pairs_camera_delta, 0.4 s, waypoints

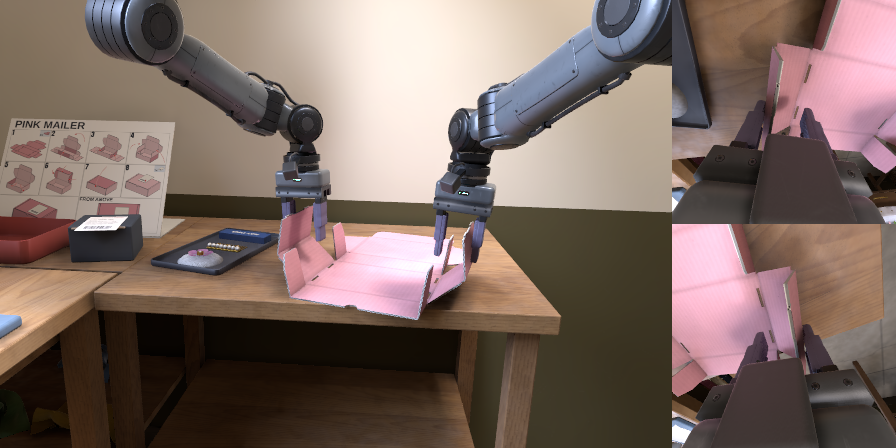R 211 47 893, -8 96 26, 93 16 -32, 52. L -59 18 991, 4 98 21, 94 4 -35, 52. Base. Camera 1130, 2 -97 -24

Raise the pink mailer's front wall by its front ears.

R: position x=-4 y=-3 z=-74 rotation rx=+0.7 ry=-0.5 rz=+0.8 | L: position x=-45 y=-8 z=-60 rotation rx=-0.1 ry=+0.6 rz=-1.1 | base forward=+0 left=+0 turn_left=+0.0
